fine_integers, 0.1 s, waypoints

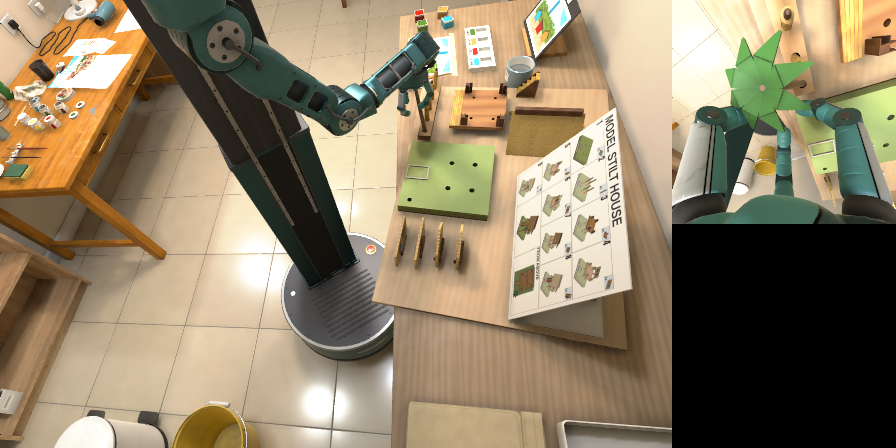R -73 431 133, -1 1 -100, 100 -3 -1, 38, tips 0 -31 152, 22 13 152, -22 13 152. Base. Camera 715 -32 975, -55 8 -83, 45 87 -20
-7317,43147,13313,-22408,-21781,-64,3802,0,-3105,15210,2204,1273,15204,-2202,1271,15204,0,0,0

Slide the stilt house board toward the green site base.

-7674,44038,13364,-22631,-21664,-11,3448,0,-2393,15408,2227,1247,15199,-2226,1247,15200,-2,0,1
